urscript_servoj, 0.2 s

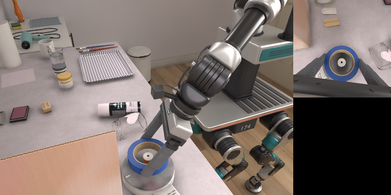R joints -59 71 -36 60 10 41 61, 635 388 847, 47 -16 -87, -32 -95 0, 109. Torso joints 215. Camera 783 791 1326, -29 -77 -56, -93 36 -1
servoj([-1.0216, 1.2459, -0.6319, 1.0397, 0.1762, 0.7092, 1.0651])
rq_move(38)
set_torso([0.215])

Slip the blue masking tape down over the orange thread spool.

servoj([-1.0169, 1.2879, -0.6262, 1.0276, 0.1804, 0.6813, 1.0808])
rq_move(58)
